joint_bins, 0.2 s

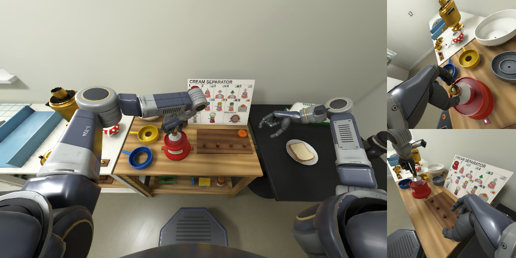R joints 69 59 -59 68 98 -93 -27, 471 -343 233, -30 49 -82, 85 52 0, 32, tips 15 14 124, 15 79 125, 6 44 74, -10 40 66, -21 39 60. L joints 6 87 -102 69 74 -110 153, 506 97 190, 0 0 -100, -1 -100 0, 37, tips 15 -21 125, 23 -73 126, 6 -73 125, -10 -40 66, -21 -39 60. Torso joints 598. Base. Head 0 52. Camera 110 -3 712, 61 0 -79, 0 -100 0

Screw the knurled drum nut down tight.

128 128 128 127 128 128 127 85 128 128 128 128 128 128 128 128 128 128 128 128 128 128 128 127 128 128 127 128 128 127 97 128 128 128 128 128 128 128 128 128 128 128 128 128 128 128 128 128 128 128 128 128
